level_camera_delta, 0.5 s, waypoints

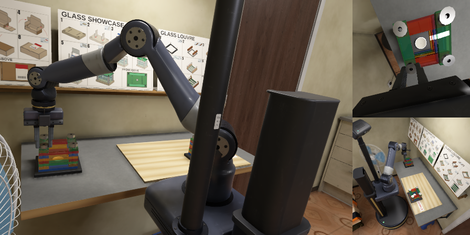R -402 351 755, -1 100 0, 86 0 51, 26. Base. Camera 463, 3 26 97, 99 -14 0

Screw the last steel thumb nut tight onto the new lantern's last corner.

R500501500499626501491 B500500500
